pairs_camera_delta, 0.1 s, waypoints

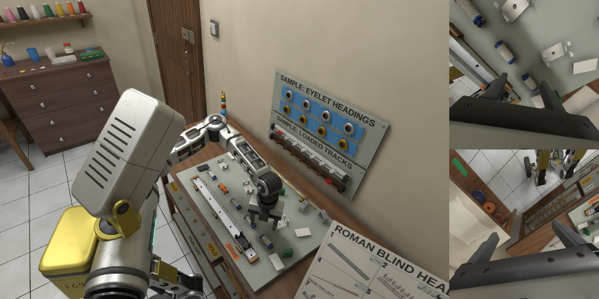R 11 378 401, 1 77 64, -11 -63 77, 110. L 138 266 885, 1 77 63, 95 19 -24, 67. Base. Camera 862, -1 -77 -64

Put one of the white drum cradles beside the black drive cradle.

R: position x=+0 y=-1 z=+0 | L: position x=+43 y=-15 z=+17 rotation rx=+0.1 ry=-17.6 rz=-15.0 | base forward=+0 left=+0 turn_left=+0.0
